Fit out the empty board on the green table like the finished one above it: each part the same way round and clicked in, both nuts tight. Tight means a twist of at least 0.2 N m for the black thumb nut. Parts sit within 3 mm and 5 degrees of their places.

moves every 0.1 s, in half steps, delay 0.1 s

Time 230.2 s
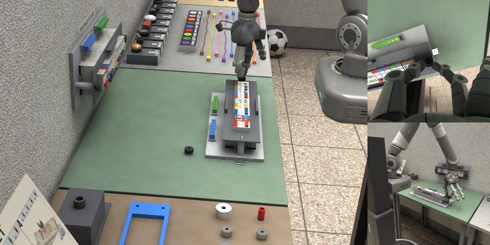C527 R552677708500600500533500595014t500480676i530624657m500518678r470625657e592529663

R498500500498392500500
R500500500498394500500
R500500500500392500500
R500500500500392500500
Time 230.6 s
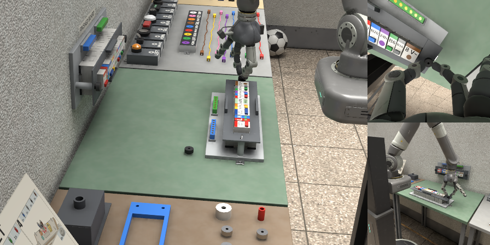C527 R552676708500600500451500587014t500480676i530624657m500518678r470625657e597530667

R500500500500392500500e529508525
R500500500498392500500
R502500500498394500500
R500500498500392500500
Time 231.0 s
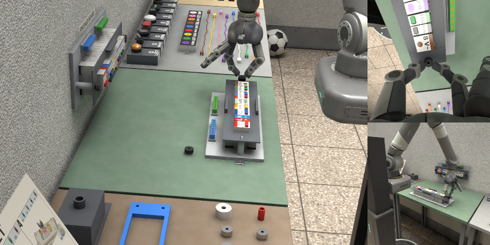C527 R552676708500600500402500521014t500480676i530624657m500518678r470625657e603531672

R500502498500392500500
R500504500500392500500
R500508502500416500500
R500512500500464500500
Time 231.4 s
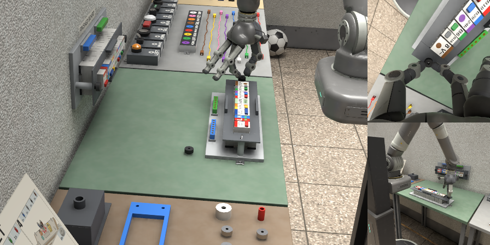C527 R552677708500600500419500441014t500480676i530624657m500518678r470625657e608533676

R500514498500516500500
R500510500500568500500e484500495
R502508500500600500500m500502501e479496487
R500508500500608500500
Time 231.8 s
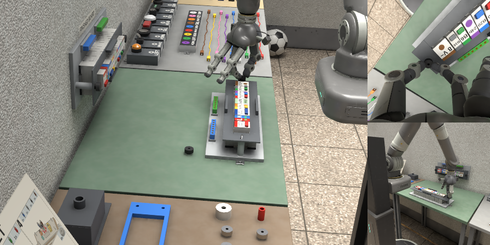C527 R552678708500600500416500446014t500480676i530624657m500517677r470625657e607533677

R500508500500608500500
R500506500500608500500m500502502
R500506498500610500500t500499500
R500506498500610500500m500500501
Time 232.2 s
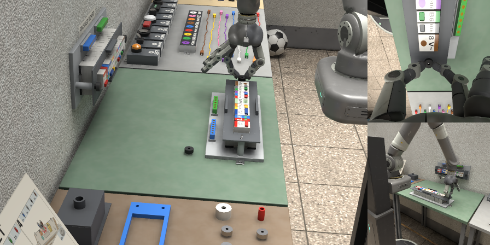C527 R552679708500600500406500534017t500480676i530624657m500520679r470625657e600531671

R498504500500608500500m500498500
R498502500500608500500m500497499e479498485
R500502500500608500500
R500502500502608502500t500502500m500497499
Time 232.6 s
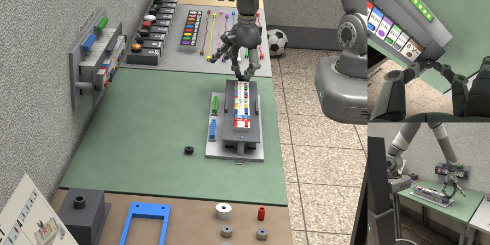C527 R552679708501600500452500588019t500478676i530624657m500521679r470625657e596531668

R498502500502608500500t500502499m500496498
R500502500500608500500
R500502500500608500500t500503499m500495498
R500502500502610500500
